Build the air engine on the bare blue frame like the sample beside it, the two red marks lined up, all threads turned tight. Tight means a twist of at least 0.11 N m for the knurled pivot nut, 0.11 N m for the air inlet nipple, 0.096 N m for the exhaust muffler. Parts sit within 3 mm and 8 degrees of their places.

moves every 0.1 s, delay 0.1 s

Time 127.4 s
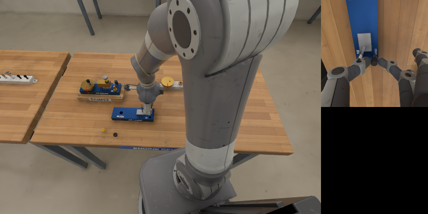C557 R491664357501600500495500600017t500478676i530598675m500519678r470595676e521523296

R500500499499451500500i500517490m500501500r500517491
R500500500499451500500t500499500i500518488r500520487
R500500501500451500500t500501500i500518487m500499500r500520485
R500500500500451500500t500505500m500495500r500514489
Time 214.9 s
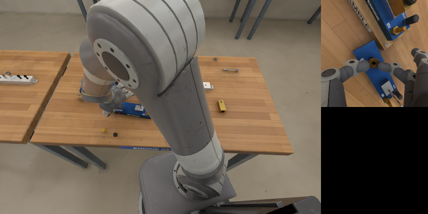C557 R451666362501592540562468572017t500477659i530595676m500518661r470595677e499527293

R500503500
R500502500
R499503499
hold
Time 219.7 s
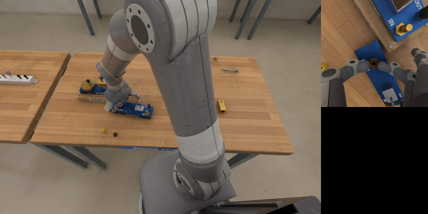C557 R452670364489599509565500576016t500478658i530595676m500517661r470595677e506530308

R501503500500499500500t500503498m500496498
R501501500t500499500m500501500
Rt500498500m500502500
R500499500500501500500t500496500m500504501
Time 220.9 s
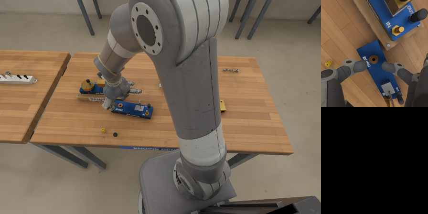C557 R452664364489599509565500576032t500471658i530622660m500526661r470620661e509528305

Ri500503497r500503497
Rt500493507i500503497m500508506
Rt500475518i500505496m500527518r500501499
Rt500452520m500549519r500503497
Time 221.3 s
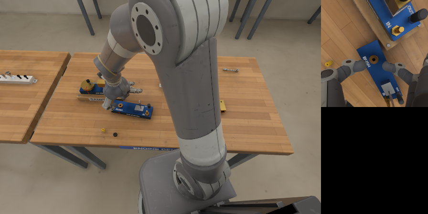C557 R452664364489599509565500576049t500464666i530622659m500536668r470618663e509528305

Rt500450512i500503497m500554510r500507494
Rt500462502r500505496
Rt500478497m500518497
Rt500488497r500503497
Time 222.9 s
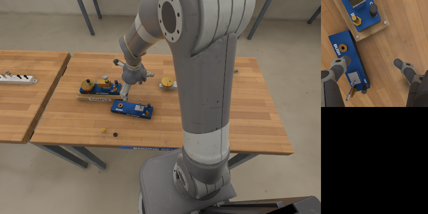C557 R474658384485599508549500587098t500433676i530625657m500554678r470624657e518527309

R529497520501493500500t500509500m500496500
R530498519501494501500t500509500
R531498517501494501500t500510500
R531498517501494500500t500501500i500499501m500493500r500499501
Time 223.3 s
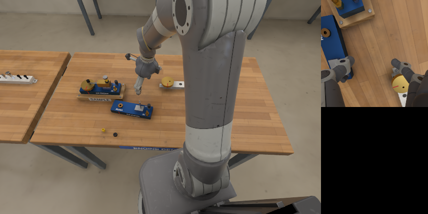C557 R487657392483598508539499592085t500443676i530625657m500552678r470624657e523528312

R531498516501494500500t500500499i500500501m500499500r500501500
R531498514501494501500t500502500m500501500
R529499512501495501500t500504500
R527500511501495500500t500502500m500499500
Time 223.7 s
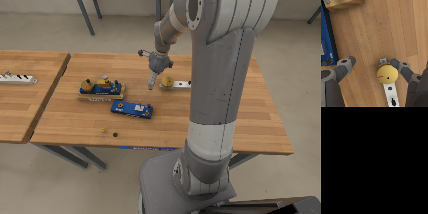C557 R499656398482598508532498595084t500444676i530624657m500551678r470625657e528529315

R524501510501496500500t500506500i500498502m500490499r500497502
R523501508500496500500t500502500i500501499m500501500r500501499
R520501506500496500500
R517502506501497500500r500503497
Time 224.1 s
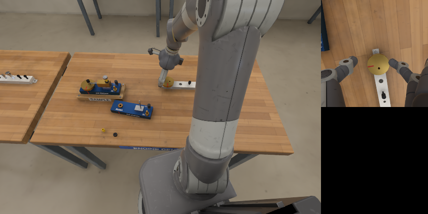C557 R509656401481598507525498597079t500447676i530623658m500549678r470622660e532530318

R514504504501498500500r500504496
R511504503500498500500
R507503501500499500500i500502498r500503497
R502501500
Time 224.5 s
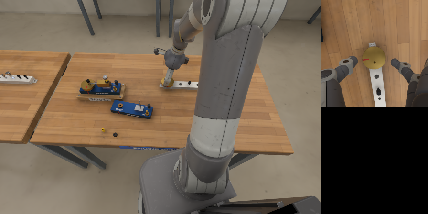C557 R514658402480598507522498597081t500447676i530623658m500551678r470621660e534531319

hold
hold
R500509500r500503497
R500517500
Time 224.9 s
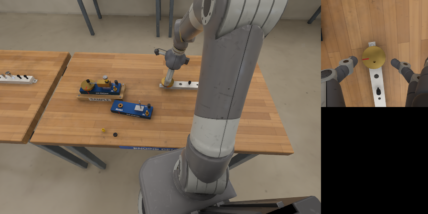C557 R514659403480598507522497597081t500447676i530623659m500551678r470620661e534531320

R499519501
R499516500t500504500i500502498m500496500r500506495
R500512500t500505500m500495500
R500510500t500505500m500495500
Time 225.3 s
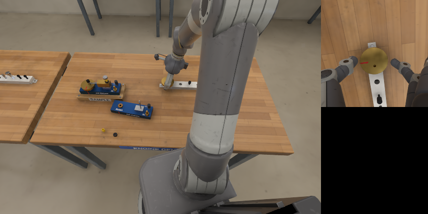C557 R514667403480598507522498597077t500449676i530622659m500549678r470622660e535533324

R500505500500499500500t500505500m500495500
Rt500505500m500495500
Rt500505500m500495500
R500500500500501500500t500501500m500499500
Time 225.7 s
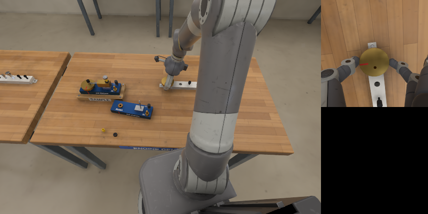C557 R514668403480598507522498598068t500453676i530622659m500545678r470624658e535534325

Rt500507499i500501499m500488498r500499501
Rt500515497i500497502m500477495r500495504
Rt500521496i500493505m500469492r500491507
Ri500492506m500471493r500492507
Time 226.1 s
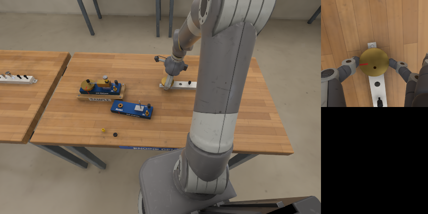C557 R514668403480598507522498597065t500454676i530616665m500543678r470619662e535534325

R500499500t500522496i500495504m500469493r500492506
R500495500t500521496i500498501r500492506
R500491500m500469492r500492505
R500488500i500499500r500492505
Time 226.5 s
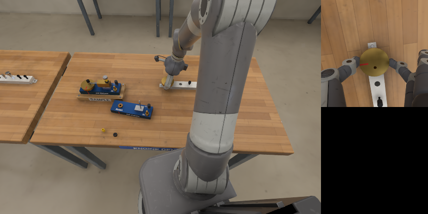C557 R514667403480598507522498597065t500455676i530608670m500543678r470610669e535533324

R500485500i500495503r500494504
R496481498i500493504r500493504
R490480495500501500500
R480482491i500496502r500498501
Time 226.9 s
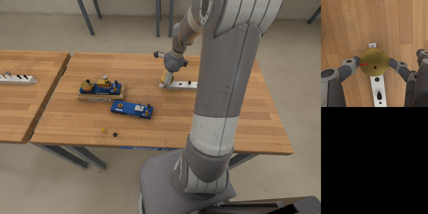C557 R511659401481598507523497597065t500455676i530602673m500543678r470601674e533531319

R472484488500502500500i500496502r500498501
R465484484500503500500
R461483480500502500500i500496502
R460483477500502500500
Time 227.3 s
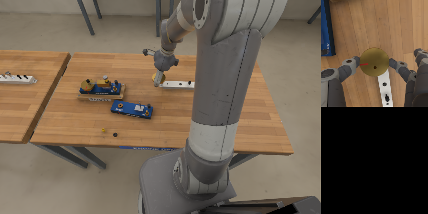C557 R497653395481598508526497596065t500455676i530599675m500543678r470600675e528527311

R461484475500503500500
R461485473500503500500
R462485472499503500500
R463485471499503501500
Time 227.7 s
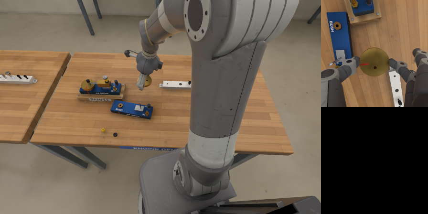C557 R478646382482598509532497595065t500455676i530597676m500543678r470600675e525524301

R465486470500503501500
R469488470500503500500
R472489471500502500500
R476492474499502501500
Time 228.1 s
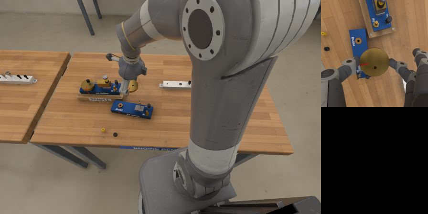C557 R465641370482598510536497593065t500455676i530597676m500543678r470600675e524522292

R481494477
R485497482500501500500
R489500486500501500500
R494501492
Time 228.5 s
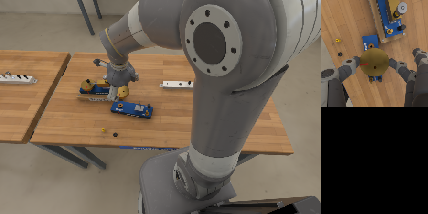C557 R458640362482598511538497593065t500455676i530597676m500543678r470600675e524521289

hold
hold
hold
hold
R496507501
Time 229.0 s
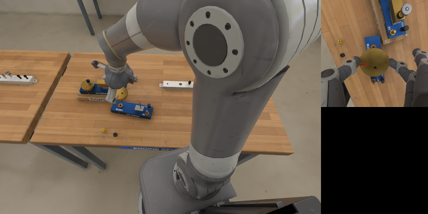C557 R458641361482598510538497593065t500455676i530597676m500543678r470600675e524521289

R491516503
R489521504
R490522504
R493521502
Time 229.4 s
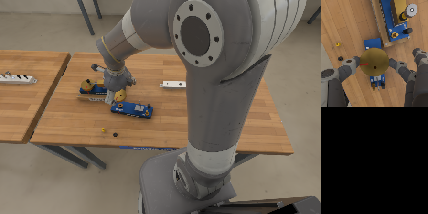C557 R454648362482598510538498593065t500455676i530597676m500543678r470600675e519523297

R496519502
R498516501500501500500
R499514500
R500510500
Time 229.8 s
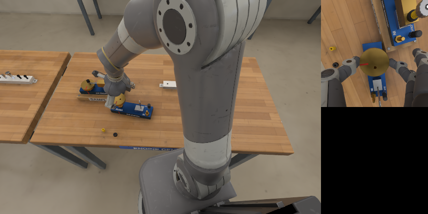C557 R452658363482598510538498592065t500455676i530597676m500543678r470600675e516525302

R500507499
R500504500
R501503500
R501503500
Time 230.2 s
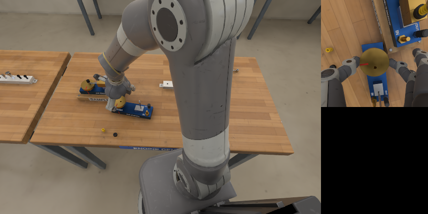C557 R452661363482598510538498592065t500455676i530597676m500543678r470600675e515526304

R501503500
hold
hold
hold
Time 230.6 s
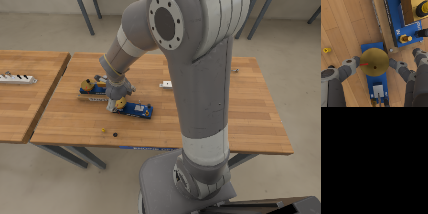C557 R452662363482598510538498592065t500455676i530597676m500543678r470600675e514526305

hold
R500504499
R500508499
R500509500
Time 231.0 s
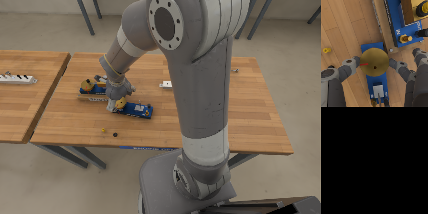C557 R452664363482598510538498592065t500455676i530597676m500543678r470600675e513527306

R500507500
R501505500
R500504500t500516498i500499500m500476495r500499500
R500501500501499500500t500505499m500492499
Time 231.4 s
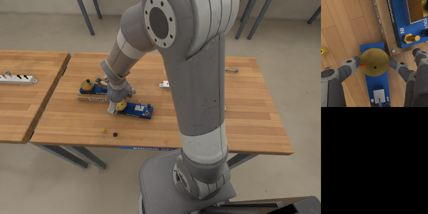C557 R452667363482598510538498592065t500455676i530597676m500543678r470599675e512528308

Rt500499500i500501500m500501500r500501500
R500501500500499500500t500498500i500501500m500502500r500501500
Rt500497500m500503500
R500500500t500496500m500503500
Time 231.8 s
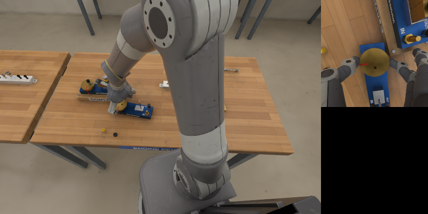C557 R452667363482598510537497593069t500453676i530598676m500545678r470600675e512528308

Rt500493500i500513492m500507500r500512493
Ri500520487m500505500r500518488
Rt500496500i500520487r500517488
R500499500t500499500i500515489r500510492
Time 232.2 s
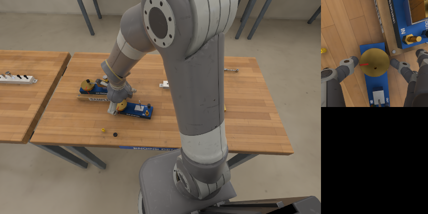C557 R452667363482598510537497593081t500447676i530611667m500551678r470612667e512528308

R500488500i500509493
R501475500t500503500i500506495m500497500r500511491
R507466504500497500500t500511500m500489500
R515464511501493499500t500512500m500488500
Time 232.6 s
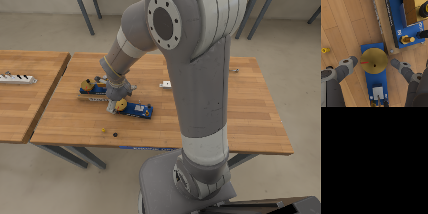C557 R452660363482598510536497593079t500447676i530624658m500550678r470619662e516525302

R528469519501488498500t500512500m500488500
R540476525501483497500t500512500m500488500
R548483527502479496500t500512500m500490500r500501499
R552489526502478496500t500505499i500499501m500493499r500500499
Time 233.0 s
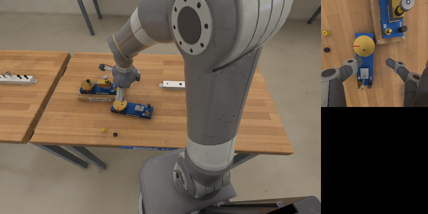C557 R469647374483598509511493599047t500463676i530625657m500533678r470624658e523523298

R555493524502477496500t500502500i500500499m500498500r500501499
R557496521503477496500t500503499i500500499m500496499
R558498517503477496500t500510498i500498502m500486496r500500499
R559500514502477496500t500501500i500503497m500499500r500503497
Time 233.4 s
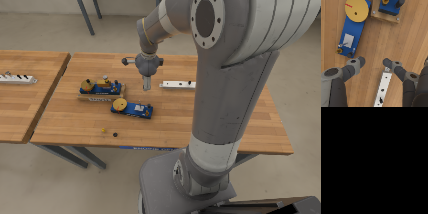C557 R491644382485599507480490597039t500466675i530621660m500529677r470622659e529523298

R559502511502476496500t500506499i500502498m500491498r500501499
R560503507502476496500t500498501i500505496m500507502r500505496
R560504503501476496500
R560505499501476497500m500507502r500504496
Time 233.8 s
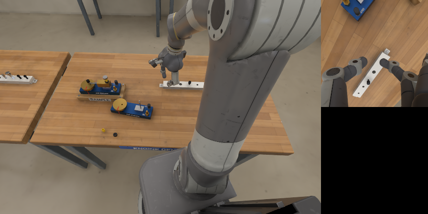C557 R518645386488599505446489583031t500470675i530621660m500524677r470622660e534523300

R560507496502476497500
R559508492501476497500
R558509489501476496500
R557510486501476496500e516501501
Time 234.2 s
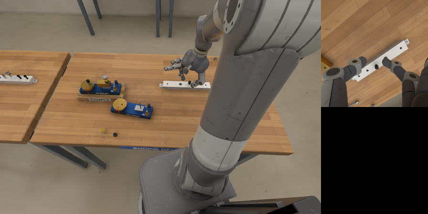C557 R545648384490599503419490557037t500469676i530623658m500529678r470624657e539524301

R554510482501477497500
R550511481501478498500
R543512481500480498500
R537512481500482497500
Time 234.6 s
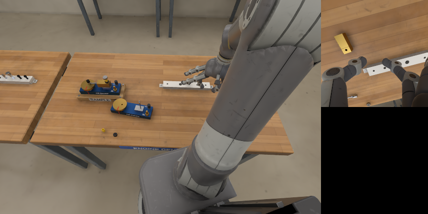C557 R570654375492600501403492522037t500469676i530623658m500529678r470624657e546524301

R531512483500485498500
R526512485500487498500
R520513488500490498500
R513513490500493499500
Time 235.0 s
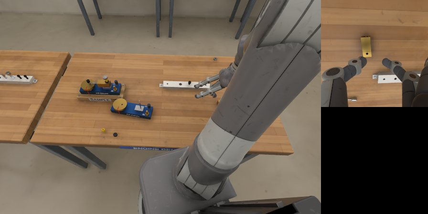C557 R582660368495600501400495501037t500469676i530623658m500529678r470624657e551526302

R507509494
hold
hold
hold
